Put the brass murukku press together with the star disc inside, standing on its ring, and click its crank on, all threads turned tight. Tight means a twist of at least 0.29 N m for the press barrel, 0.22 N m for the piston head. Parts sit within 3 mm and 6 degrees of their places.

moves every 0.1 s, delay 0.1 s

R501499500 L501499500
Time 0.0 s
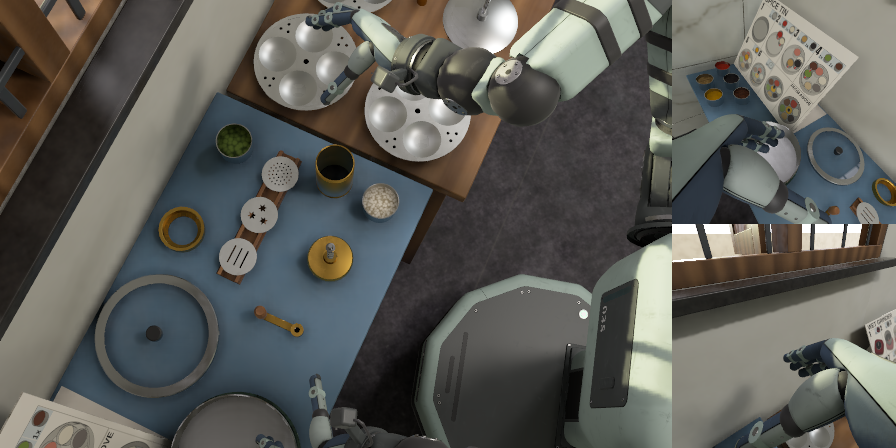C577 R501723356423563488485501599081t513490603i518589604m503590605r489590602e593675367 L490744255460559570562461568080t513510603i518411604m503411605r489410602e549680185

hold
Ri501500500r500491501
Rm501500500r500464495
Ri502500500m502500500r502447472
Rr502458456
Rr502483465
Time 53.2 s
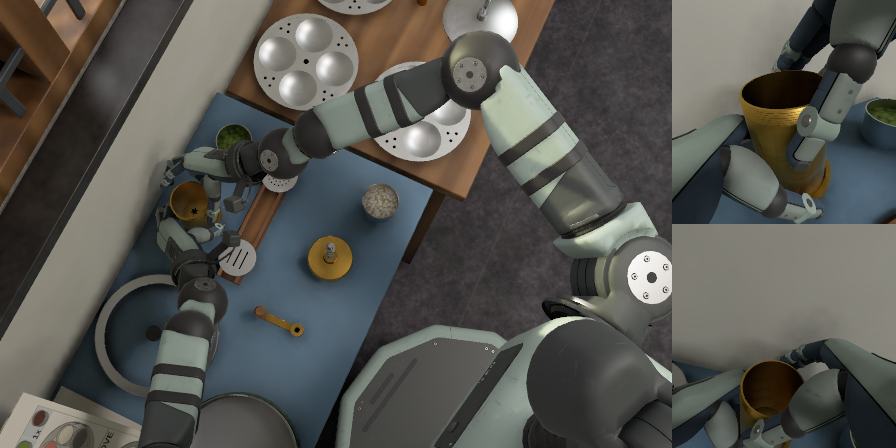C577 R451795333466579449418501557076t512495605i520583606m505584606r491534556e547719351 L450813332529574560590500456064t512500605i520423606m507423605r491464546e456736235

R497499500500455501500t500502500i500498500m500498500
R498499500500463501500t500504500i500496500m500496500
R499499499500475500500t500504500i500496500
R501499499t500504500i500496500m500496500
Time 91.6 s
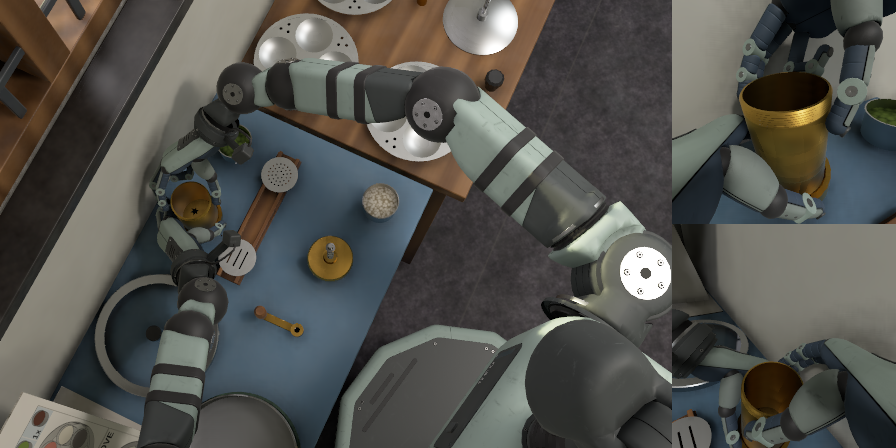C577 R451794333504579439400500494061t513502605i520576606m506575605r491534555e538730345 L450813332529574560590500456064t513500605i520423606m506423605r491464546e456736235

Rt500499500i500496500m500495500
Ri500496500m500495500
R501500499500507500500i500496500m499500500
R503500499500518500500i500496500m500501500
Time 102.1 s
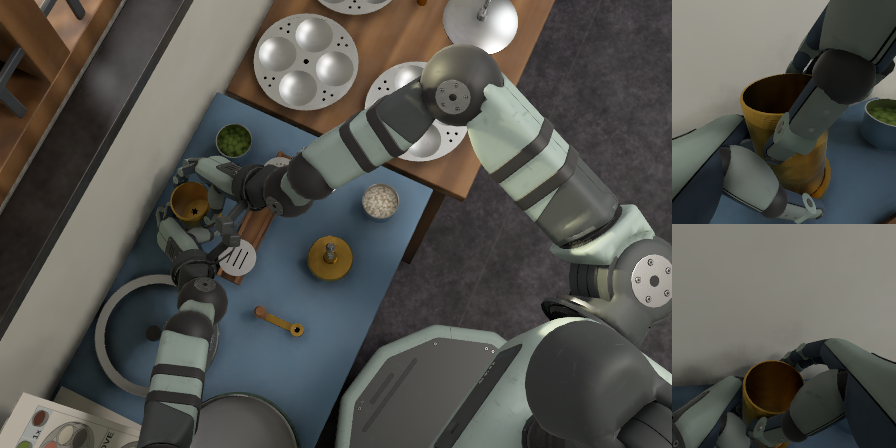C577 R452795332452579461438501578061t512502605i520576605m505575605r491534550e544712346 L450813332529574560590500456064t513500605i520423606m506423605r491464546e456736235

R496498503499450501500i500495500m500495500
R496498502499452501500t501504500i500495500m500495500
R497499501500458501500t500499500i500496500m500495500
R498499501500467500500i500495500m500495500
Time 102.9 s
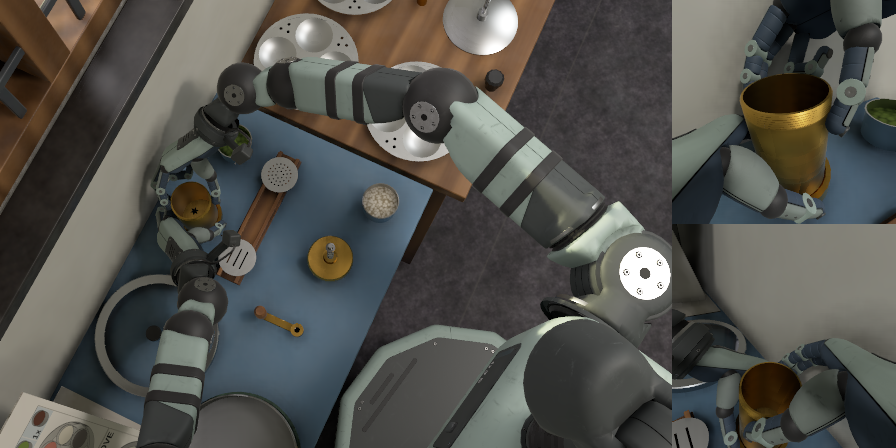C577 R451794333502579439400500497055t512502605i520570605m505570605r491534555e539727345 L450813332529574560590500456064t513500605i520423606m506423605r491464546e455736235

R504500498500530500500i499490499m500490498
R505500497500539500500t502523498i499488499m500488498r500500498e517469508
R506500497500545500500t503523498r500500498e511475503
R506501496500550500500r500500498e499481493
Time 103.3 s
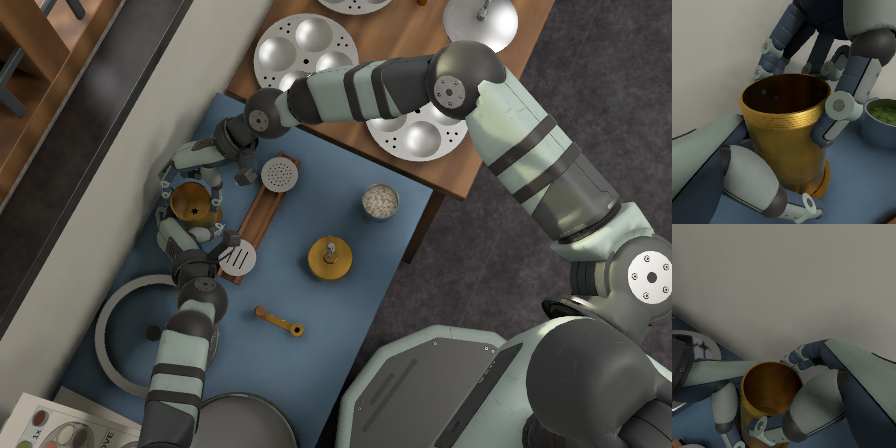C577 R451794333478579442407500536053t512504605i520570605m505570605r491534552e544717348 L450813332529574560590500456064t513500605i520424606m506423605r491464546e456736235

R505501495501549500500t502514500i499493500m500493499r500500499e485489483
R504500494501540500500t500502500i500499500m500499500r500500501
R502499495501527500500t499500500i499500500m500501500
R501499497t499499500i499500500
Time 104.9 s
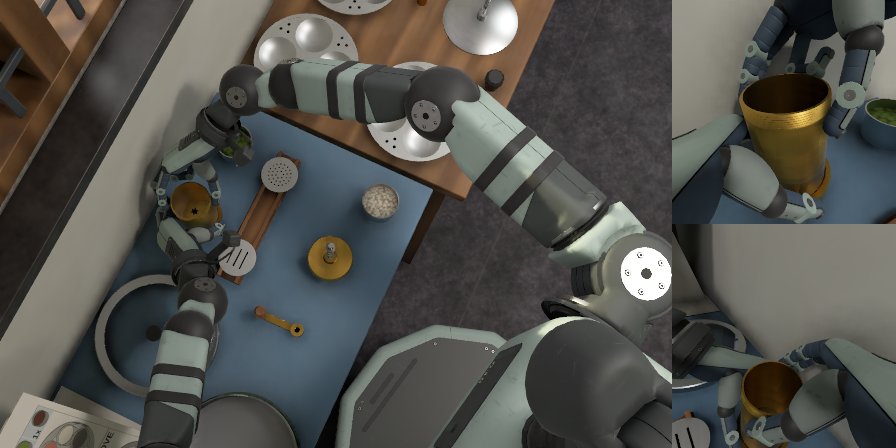C577 R451794333503579439400500495057t513505605i520575606m505573605r491534554e538729344 L450813332529574560590500456064t513500605i520423606m506423605r491464546e456736235

R502499499500521500500t500522497i500490499m500488498r500500498
R503500499499532500500t501522497r500500498
R505500498500541500500r500500498e515471507
R506500497500547500500t501523497i499492500m500490499r500500498
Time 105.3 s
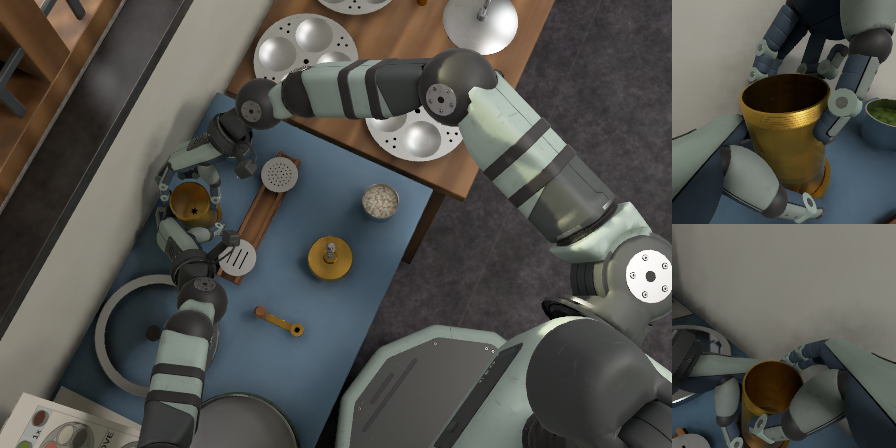C577 R451794333486579440403500523053t513506605i520572605m505571605r491534552e542720347 L450813332529574560590500456064t513500605i520423606m506423605r491464546e456736235

R506500496500551500500t502523497r500500498
R505500496501547500500t501511500i499496500m500495500r500500499
R503500496501538500500t500499500i500499500m500499500r500500501
R502499497501523500500i500499500m500499500
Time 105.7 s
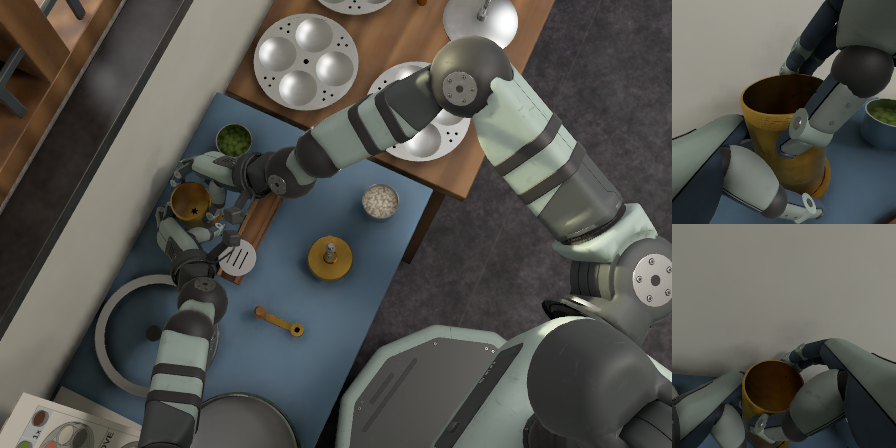C577 R452794332450579463441500581054t512506605i520573606m506573605r491534549e542711344 L450813332529574560590500456064t513500605i520423606m506423605r491464546e456736235

Rt500499500i501500500m500500499
R501500499500499500500t501499500i500501500m500500499
R501500500500494500500t501499500m500501500
R500499500500492500500t501496500i500505500m500505500
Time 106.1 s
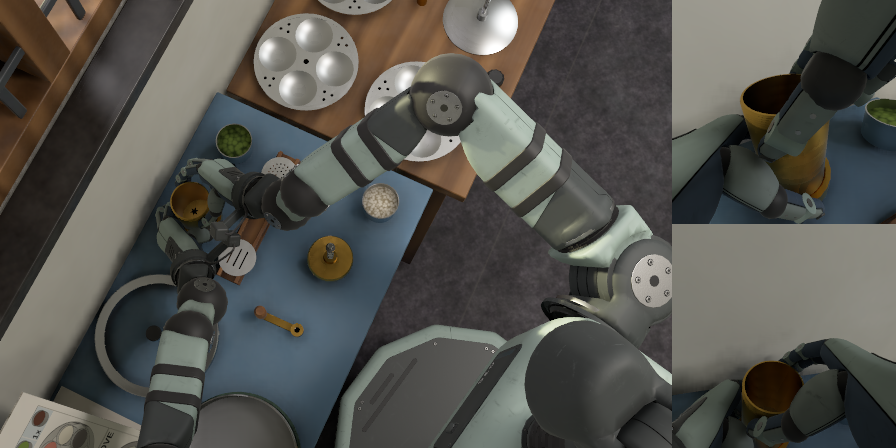C577 R452794332444579474457499590057t512504604i521574605m506574605r491534551e538711340 L450813332529574560590500456064t513500605i520423606m506423605r491464546e456736235

R500499500500492500500t500493500i500509500m500509500r500500503
R500500501500492500500t500492500m500509500r500500504
R501500501499492500500
R499500501499482499500r500500502
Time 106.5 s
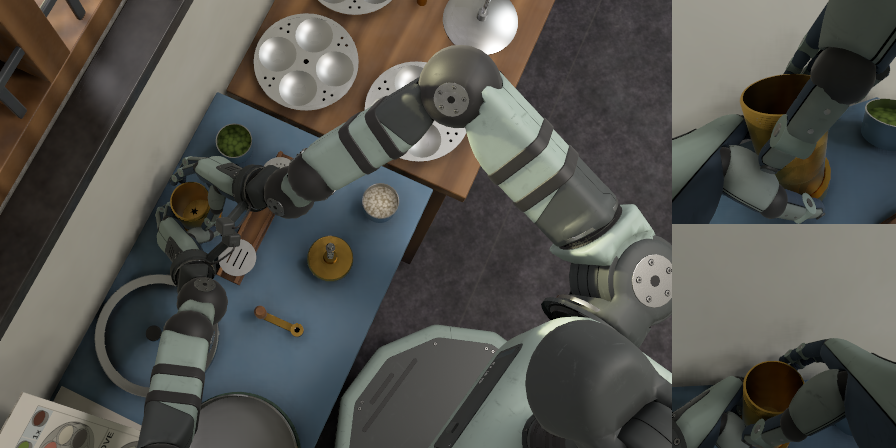C577 R452794332448579468447499585073t513497605i520583606m506582605r491534553e541710342 L450813332529574560590500456064t513500605i520423606m506423605r491464546e456736235

R497500502500464499500
R496499504500452500500t500504500i500497500m500495500
R496498503499451501500t500505500i500495500
R497499502499454501500t500505500m500494500
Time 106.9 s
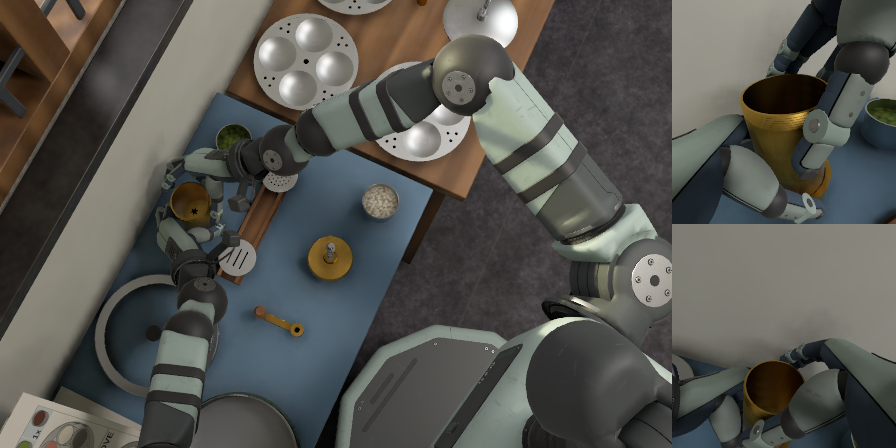C577 R451794332468579448415501552074t513496605i520582606m506583605r491534555e544713347 L450813332529574560590500456064t513500605i520423606m506423605r491464546e456736235

R498499500500462500500t500504500i500496500m500494501
R499499499500472500500t500505500i500496500m500495500
R500499499500487500500i500496500m500495500
R502500500500500500500t500499500i500496500m500495500
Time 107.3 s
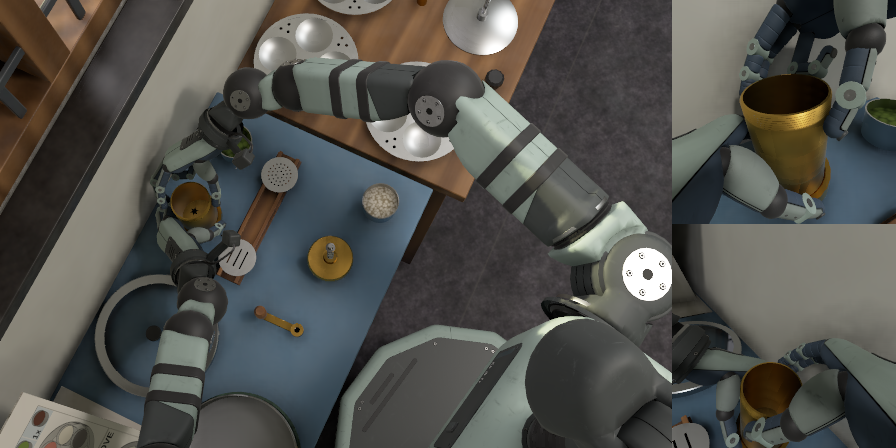C577 R451794333501579439400500498062t513502605i520576605m506575605r491534555e538728344 L450813332529574560590500456064t513500605i520423606m506423605r491464546e456736235

R502499499500512500500i500496500m500495500
R503499499500523500500i500496500m500495500
R505499499500534500500i500495500m500501500e516469510
R506500498500541500500i500495500
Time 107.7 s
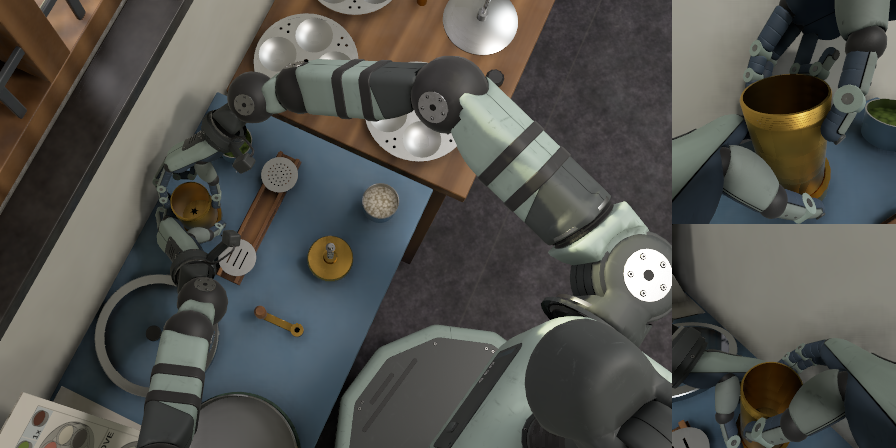C577 R451794333492579439401500513058t513501605i520572605m506571605r491534555e541722346 L450813332529574560590500456064t513500605i520423606m506423605r491464546e456736235

R507500497500547500500t500501500i499500500m500499500
R507501496501552500500t500508501i499497500m499494500
R506500495501546500500t500506501i499499500m499497500
R504499496501535500500t500499500i500505500m500504500
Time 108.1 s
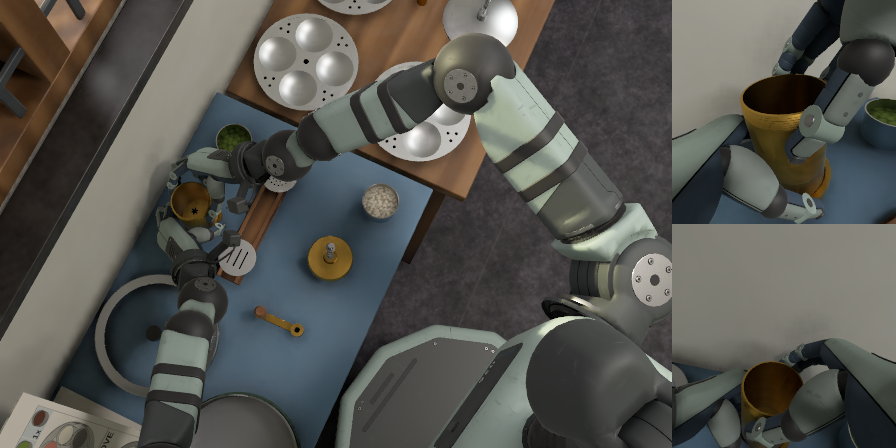C577 R452794332455579457431501573056t513502605i520571606m506572606r491534555e543711345 L451813332529574560590500456064t513500605i520424606m506423605r491464546e456736235

R502499497500520500500t500493500i500510500m500510500
R501499498500508500500t500491499i500511499m500511499
Rt500494499i500507499
R500500500500499500500i500503500
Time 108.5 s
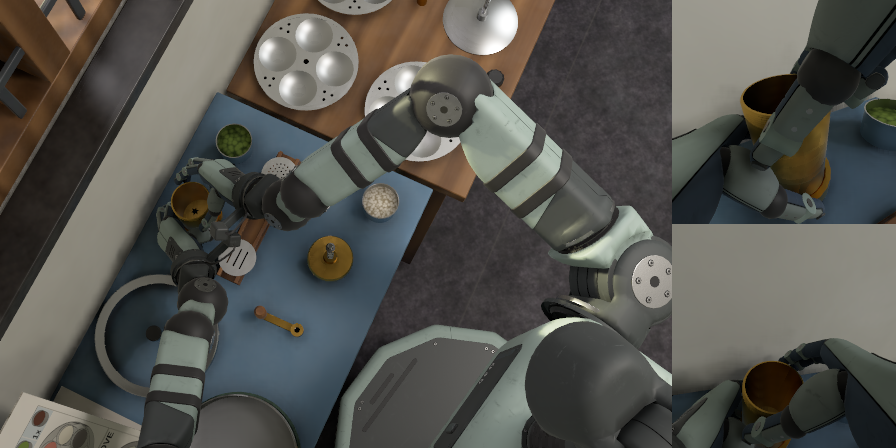C577 R452794332444579475459500591070t513498605i520581606m505581606r491534555e538710339 L451813332529574560590500456064t513500605i520423606m506423605r491464546e456736235

Rm500501500
R501499500500499500500
R500500501500492500500
R500500501500482500500
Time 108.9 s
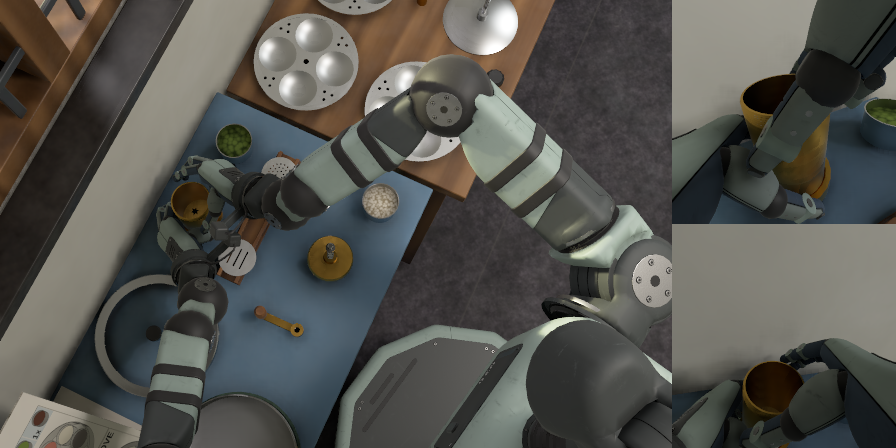C577 R452794332445579473457500590076t513495604i520584605m505584605r491534555e539710340 L451813332529574560590500456064t513500605i520423606m506423605r491464546e456736235

R498500503500469499500
R496500503499455500500t500502500m500499500
R496499503499450501500t500505500i500496500m500496500
R497498503500451501500t500506500m500495500
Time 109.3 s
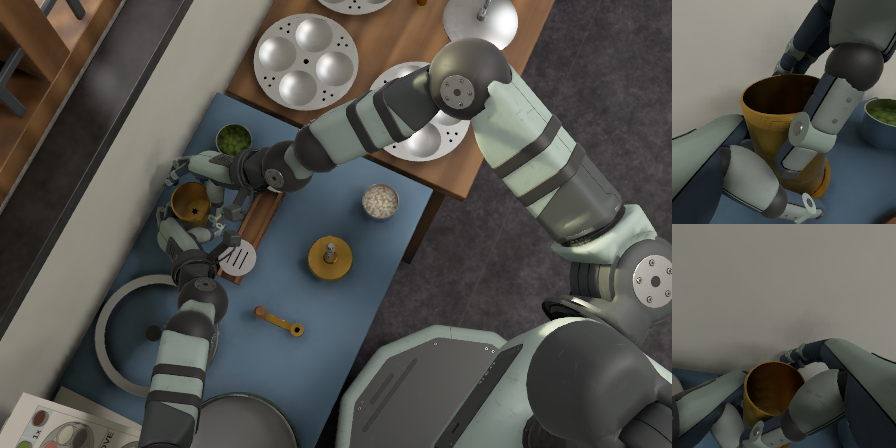C577 R451795332461579453424501564076t513496604i520584605m505584605r491534555e544712346 L451813332529574560590500456064t513500605i520423606m506423605r491464546e456736235

R497498501500455500500t500506500i500496500m500495500
R497499500500463500500t500506500i500496500m500495500
R499499499500475500500t500501500i500496500m500495500
Ri500496500m500495500
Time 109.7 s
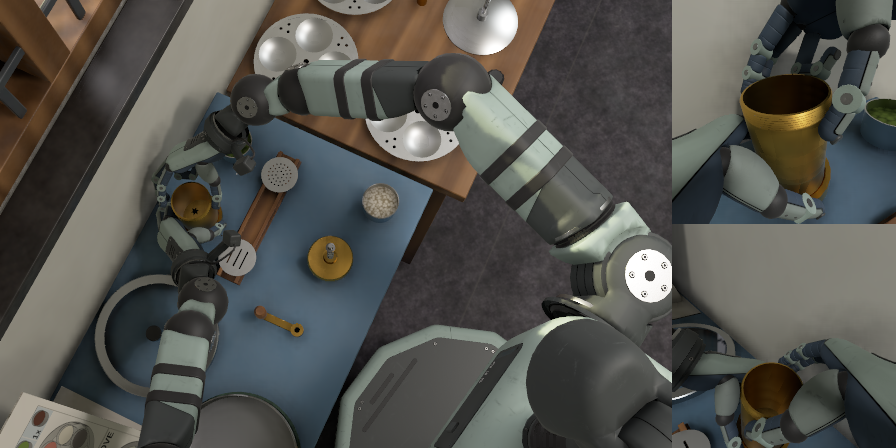C577 R451794333500579439400500500062t513502604i520577606m505577605r491534555e538728344 L451813332529574560590500456064t513500605i520423606m506423605r491464546e456736235

Ri500496500m500495500
R501500499500501500500i500496500m500495500
R501500500i500496500m500495500
Ri500496500m501500500
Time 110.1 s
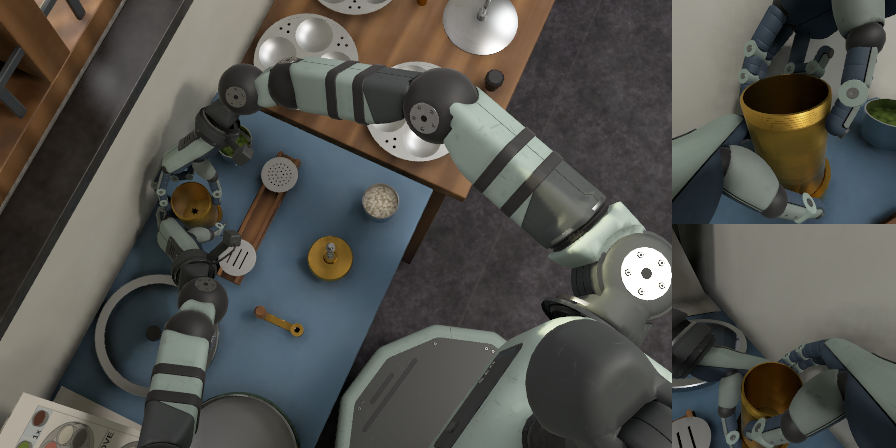C577 R451794333503579439400500496057t513502604i520572606m505571605r491534555e538729344 L451813332529574560590500456064t513500605i520423606m506423605r491464546e456736235

Ri500496500m500501500
R502499499500505500500t500505501i499500500m500498500
R503499499500515500500t500514500i499496500m500494499r500500499
R504499499500526501500t501521499i499492499m500490498r500500497
R504500499500536501500t502523498i499489499m499489498e517469508
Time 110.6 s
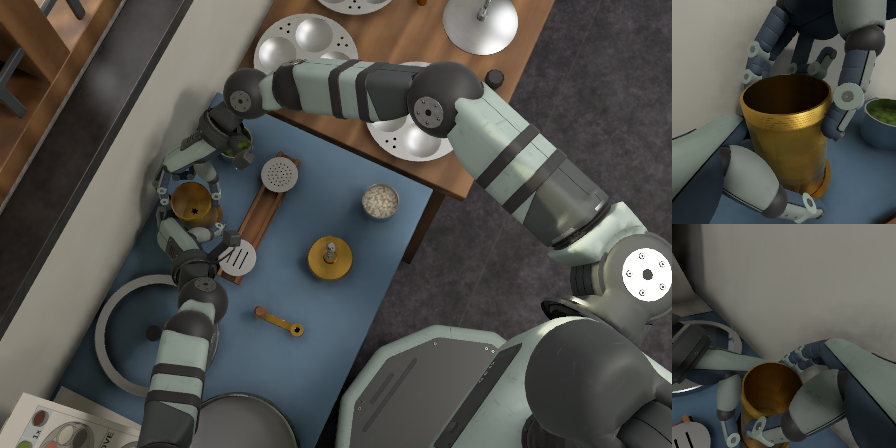C577 R451794332497579439400500506055t512503605i520571606m506571605r491534555e539724345 L451813332529574560590500456064t513500605i520423606m506423605r491464546e456736235

R505500498500544500500t502523498i499489499m499488498r500500498e512473503
R506500497500550500500r500500498e502477494
R506500496501550500500t501517499i499492500m500491499e488485484
R505500496501541500500t501505500i500497500m500497500r500500501
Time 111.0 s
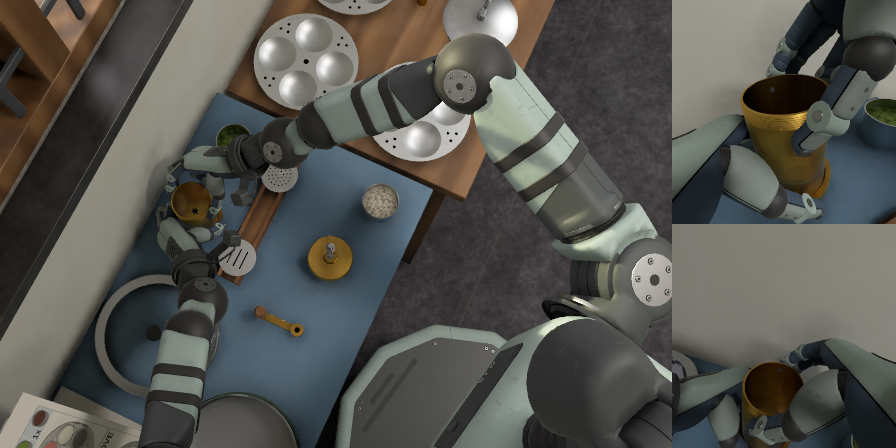C577 R452794332461578452423501564053t512505605i520570605m505571605r491534552e544712346 L451813332529574560590500456064t512500605i520423606m506423605r491464546e456736235

R503500496501530500500t502499500i499500500m500499500
R501500497500517500500t503498500m500500499r500500501
R500500498500506500500i499500499m500500499
Rt501499501i499500500
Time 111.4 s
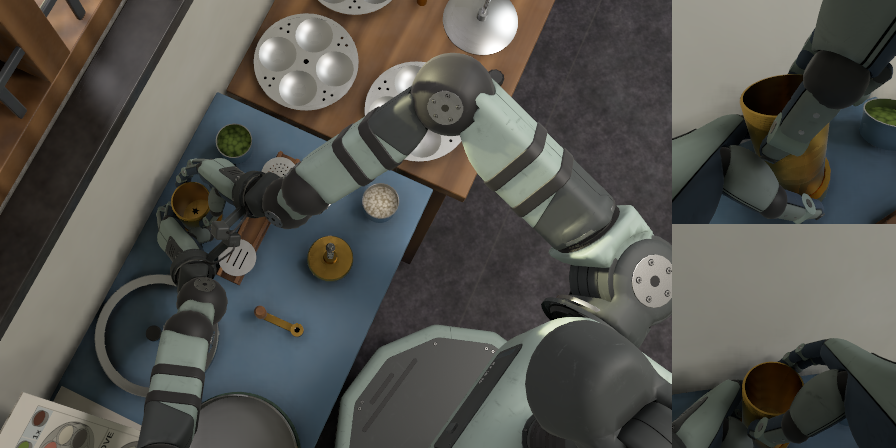C577 R452794332444579475458500591057t511503604i520573606m506573606r491534552e538710339 L451813332530574560590500455064t512500605i520424606m507423605r491464546e456736235

R501500499500499500500t501497500i500502500m500502500
Rt501494500i500508500m499508500r500500501
R500500500500497500500t500491500i500512500m499513500r500500502
R499500501500489500500t500494500i500508500m500509500r500500502
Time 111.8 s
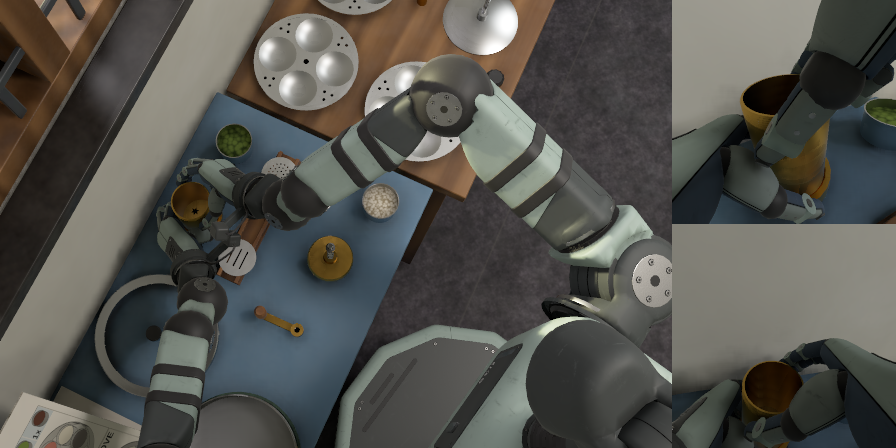C577 R452794332444579474458500591063t513500605i520576605m505576605r491534552e538710339 L451813332530574560590500456064t512500605i520423606m507423605r491464546e456736235

R499500502500479500500t500498500i500502500m500503500r500500502
R498500503499465499500
R496499504499453500500t500501500i500499500m500498500
R496498503500450501500t500504500i500496500m500495500 Lt504460495m498520497
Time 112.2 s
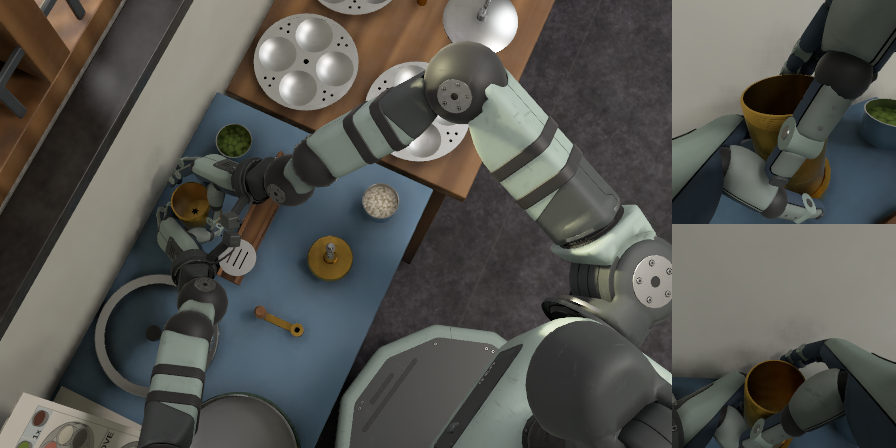C577 R452795332455579458433501574077t513495605i520584606m505584605r491534555e543710344 L451813332530574560590500456064t512500605i520423606m507423605r491464546e456736235

R496498502500451501500t500504500i500496500m500495500
R496498501500458500500t500504500i500496500m500495500
R498499500500466500500t500504500i500496500m500495500
R500499499500479500500t500504500i500496500m500495500
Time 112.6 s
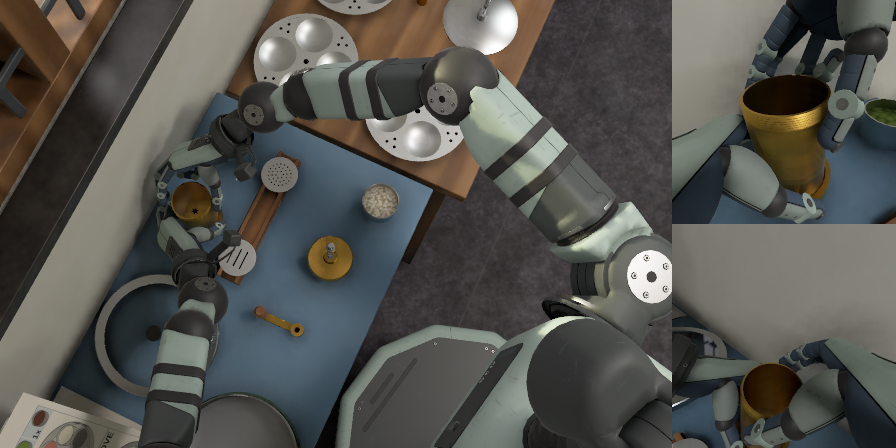C577 R451794333492579439401500514067t513499605i520579606m505579605r491534555e541722346 L451813333529574560590500456064t513500605i519424606m506423605r491464546e456736235

R502500499t500499500i500496500m500495500
R502499499500506500500i500496500m500495500
R503499499500517500500i500496500m500495500
R504499498499529500500i500496500m500495500
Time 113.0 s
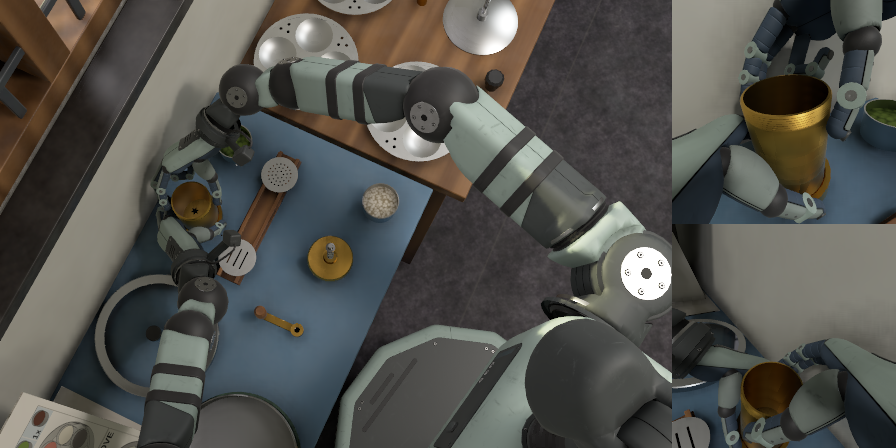C577 R451794333501579439400500499061t513500605i520574606m505573605r491534555e538727344 L451813333529574560590501456064t513500605i519424606m506423605r491464546e456736235

R505500498500539500500t500499500i500496500m501500500
R506500498500545500500i500496500e510472501
R506501496500550500500i500501500m500499500e500480493
R506501496501550500500t500502500i500501500e487487483
